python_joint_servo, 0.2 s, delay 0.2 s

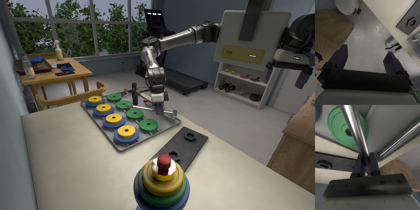R joints 72 38 -88 88 85 -77 -74, 548 -187 88, -8 14 -99, -84 -55 -1, 15. L joints 88 55 -76 131 97 -100 97, 382 217 307, 0 0 -100, 34 -94 0, 94. Torso joints 383. Base. Camera 1082 203 479, -70 -53 -48, -63 78 6
right.servo_j([1.252, 0.662, -1.544, 1.535, 1.482, -1.339, -1.291])
right.gripper.move(0.015)
left.servo_j([1.531, 0.953, -1.324, 2.294, 1.694, -1.745, 1.696])
left.gripper.move(0.094)
torso.move(0.383)
base.move(0.000, 0.000, 0.000)

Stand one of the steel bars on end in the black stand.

right.servo_j([1.342, 0.504, -1.640, 1.480, 1.315, -1.362, -1.632])
right.gripper.move(0.000)
left.servo_j([1.529, 0.953, -1.325, 2.295, 1.692, -1.743, 1.696])
torso.move(0.384)
